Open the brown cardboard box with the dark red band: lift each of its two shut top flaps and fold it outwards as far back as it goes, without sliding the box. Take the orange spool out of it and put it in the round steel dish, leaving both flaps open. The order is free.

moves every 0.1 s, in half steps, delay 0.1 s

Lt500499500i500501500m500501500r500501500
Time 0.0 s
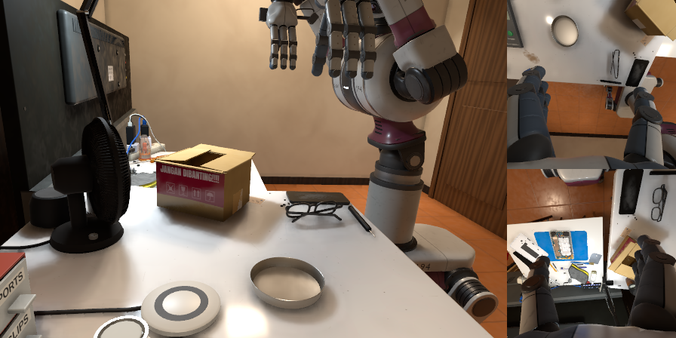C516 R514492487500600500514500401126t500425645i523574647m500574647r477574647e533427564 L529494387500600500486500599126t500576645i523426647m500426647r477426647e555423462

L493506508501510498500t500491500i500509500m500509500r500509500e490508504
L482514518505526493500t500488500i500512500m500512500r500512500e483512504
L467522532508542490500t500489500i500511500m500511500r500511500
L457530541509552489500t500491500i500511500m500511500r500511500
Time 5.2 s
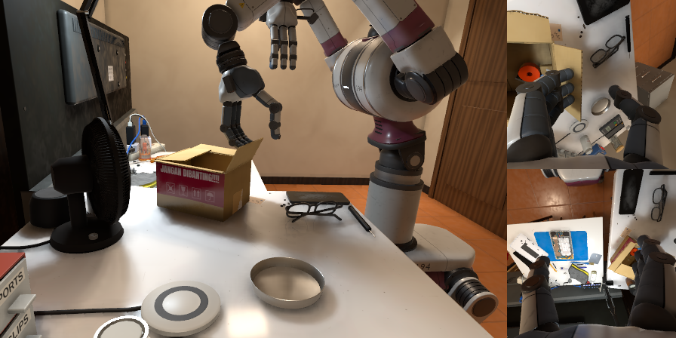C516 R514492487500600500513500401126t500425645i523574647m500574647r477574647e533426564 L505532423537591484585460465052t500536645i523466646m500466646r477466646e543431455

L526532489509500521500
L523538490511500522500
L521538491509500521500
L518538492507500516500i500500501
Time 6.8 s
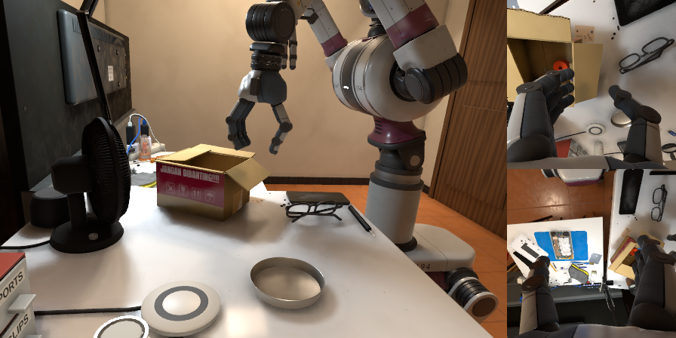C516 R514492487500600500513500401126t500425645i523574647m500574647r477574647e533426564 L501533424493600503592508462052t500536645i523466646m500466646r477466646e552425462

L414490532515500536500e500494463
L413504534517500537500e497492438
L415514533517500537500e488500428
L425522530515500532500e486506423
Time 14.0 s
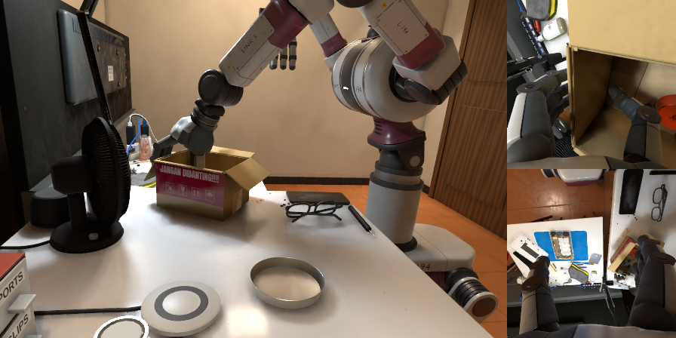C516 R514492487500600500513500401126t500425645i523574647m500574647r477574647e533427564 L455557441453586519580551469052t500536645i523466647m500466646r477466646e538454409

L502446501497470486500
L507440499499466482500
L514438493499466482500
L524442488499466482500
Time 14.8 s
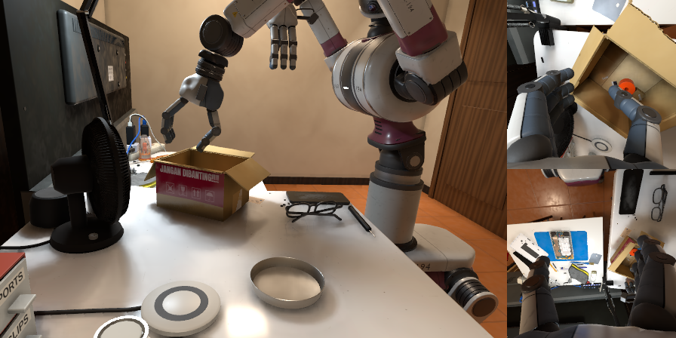C516 R514492487500600500513500401126t500425645i523574647m500574647r477574647e533427564 L466536436471596498595529515052t500536645i523466647m500466646r477466646e546436420

L556498473499464482500
L554504474499466482500
L546508478498470484500
L532506485499478487500
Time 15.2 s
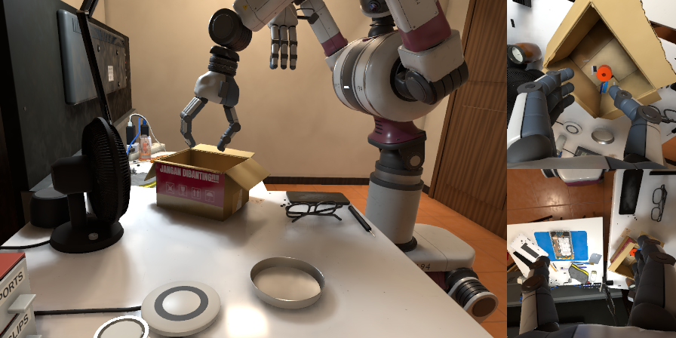C516 R514492487500600500513500401126t500425645i523574647m500574647r477574647e533427564 L477536431484598492591518538052t500536645i523466647m500466646r477466646e549432422

L518502492499488493500
L507500499499496497500
hold
hold
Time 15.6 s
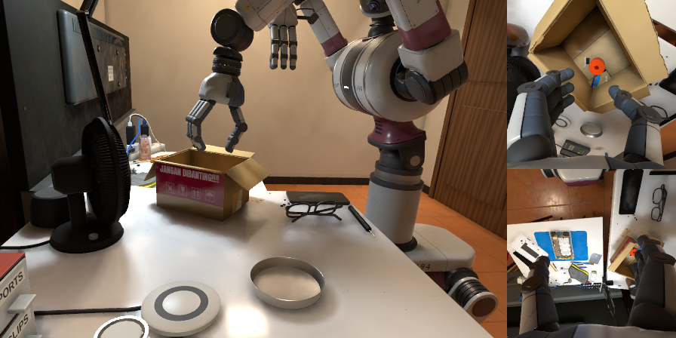C516 R514492487500600500513500401126t500425645i523574647m500574647r477574647e533426564 L480536430488599491589515543052t500536645i523466647m500466646r477466646e549432423

L498526499502500501500
L496554498
L498578499
L498586499
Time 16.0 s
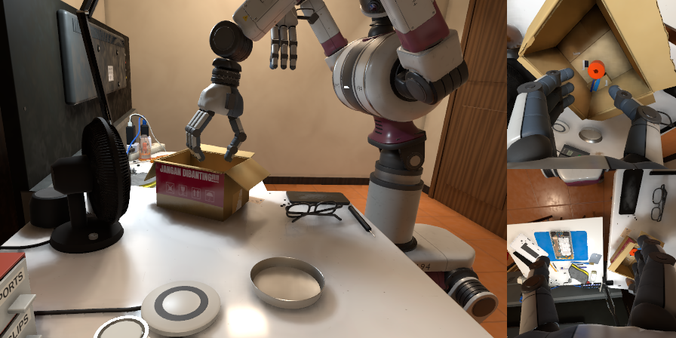C516 R514492487500600500513500401126t500425645i523574647m500574647r477574647e533426564 L479544430488599491589515543052t500536645i523466647m500466646r477466646e547434423

L500584500
L500574500e463540506
L502558501
L500544500
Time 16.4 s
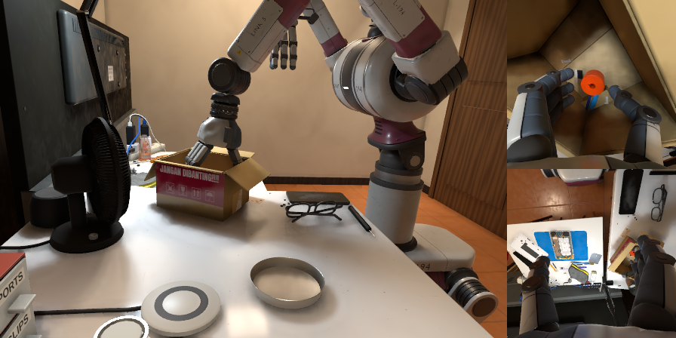C516 R514492487500600500513500401126t500425645i523574647m500574647r477574647e532427564 L479562430488599491589515543052t500536645i523466647m500466646r477466646e537444425

L500526500
L502516501
L500510500
hold
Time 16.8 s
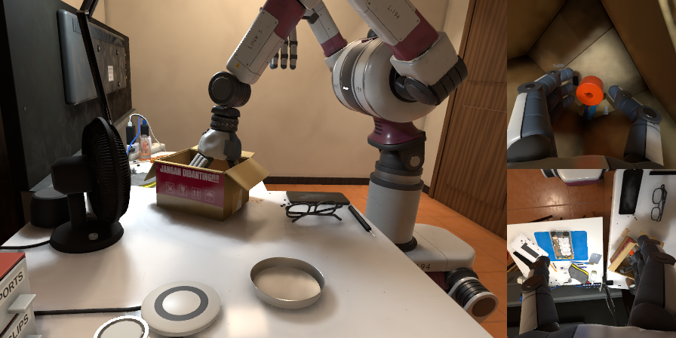C516 R514492487500600500513500401126t500425645i523574647m500574647r477574647e533427564 L479566430487599491589515543052t500536645i523466647m500466646r477466646e534446426

hold
hold
hold
Lt500492500i500509499m500508500r500508500
L500502500t500498500i500502499m500501500r500501500
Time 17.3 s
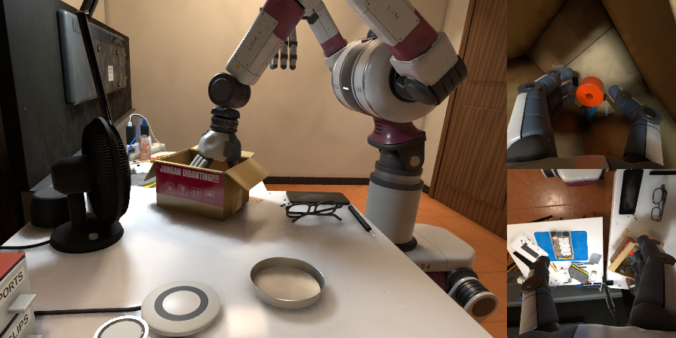C516 R514492487500600500513500401126t500425645i523574647m500574647r477574647e533427564 L479566430487599491589515543052t500536645i523466647m500466646r477466646e534446426

Lt500494499i500503499m500502500r500502500
L500498500t500495500i500505500m500505500r500505500
Li500504500m500505500r500505500
L500494500t500496500i500504500m500505500r500505500
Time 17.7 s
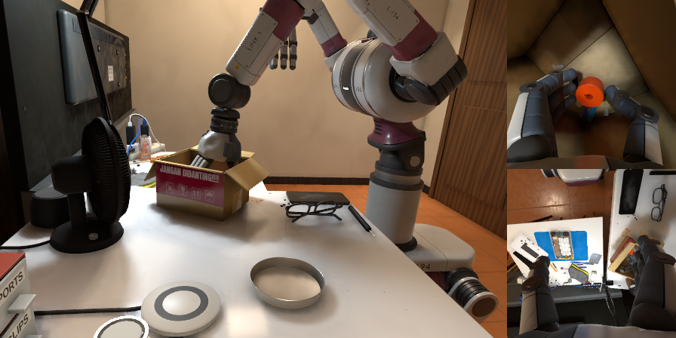C516 R514492487500600500513500401126t500425645i523574647m500574647r477574647e533427564 L479566430487599491589515543041t500530645i523472646m500471646r477471646e534446426

L500486500t500501500i500504500m500500501r500504500
L500472500t500497500i500501500m500501500r500501500
L500444500t500495499m500503499
L500416500
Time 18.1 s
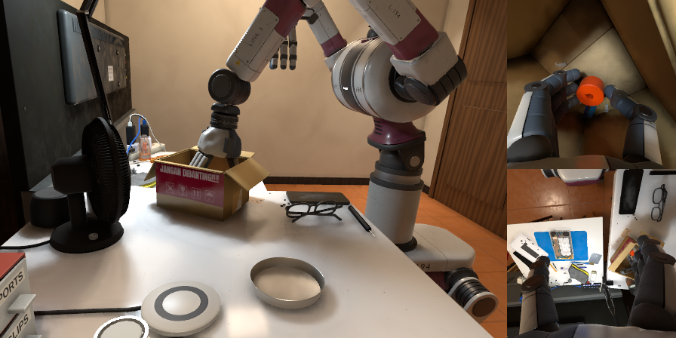C516 R514492487500600500513500401126t500425645i523574647m500574647r477574647e533427564 L479563430487599491589515543039t500529645i523476646m500472647r477475646e536444426

L500396500t500495499i500501500m500504499r500501500
L500394500t500495499i500502500m500505499r500502500e552456478
L500408500t500494499i500503500m500506499r500503500
L500430500t500493498r500503499
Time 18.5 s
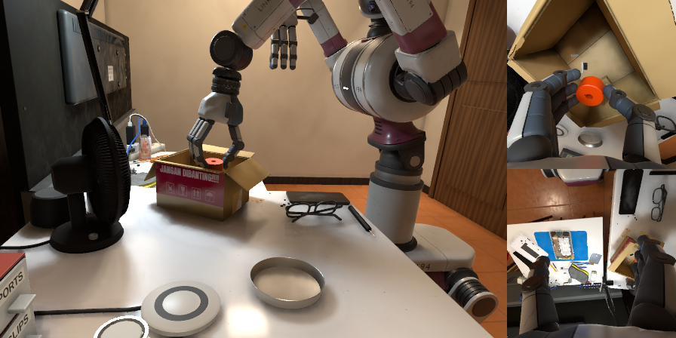C516 R514492487500600500513500401126t500425645i523574647m500574647r477574647e533427564 L479543430487599491589515543037t500527645i523476646m500472647r477475646e546434423

L500462500t500492498i500502499m500507499r500504499
hold
Lt500491498i500502499m500508498r500504499
hold
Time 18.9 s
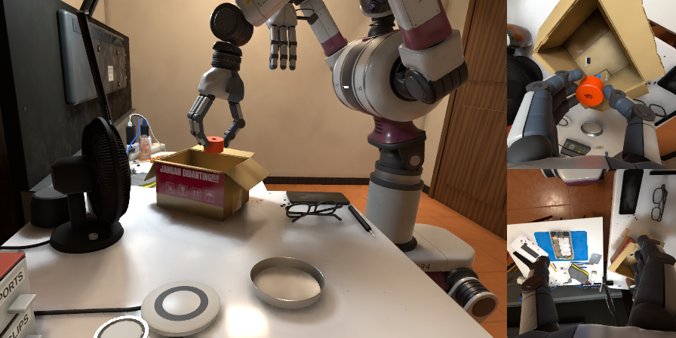C516 R514492487500600500513500401126t500425645i523574647m500574647r477574647e533426564 L479534430488599491589515543036t500526645i523479645m500472647r477475646e551431422

Lt500492498i500501500
L505500489
L516498466
L530494441
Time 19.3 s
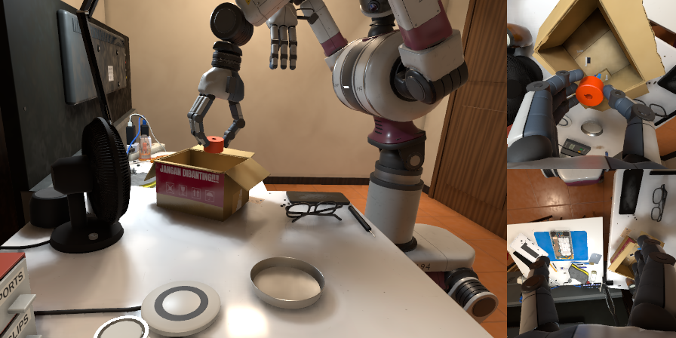C516 R514492487500600500513500401126t500425645i523574647m500574647r477574647e533426564 L479534429488599491589515543036t500526645i523480645m500472647r477475646e551431421

L542494422
L547496411e553504429
L548500409501500498500e567542374
L546502409t500491497i500501500m500509498r500505499e577586337
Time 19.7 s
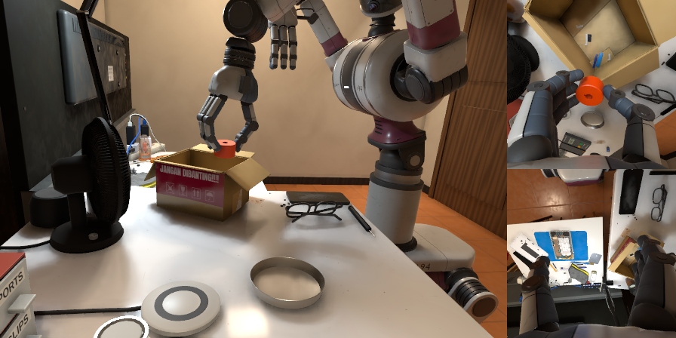C516 R514492487500600500513500401126t500425645i523574647m500574647r477574647e533426564 L488533414487599492589515543036t500526645i523480645m500472647r477475646e560430411

L545502406t500490497e585614340
L547506407r500506499e583620370
L547510407m500510498e580620399
L547516407e574614424
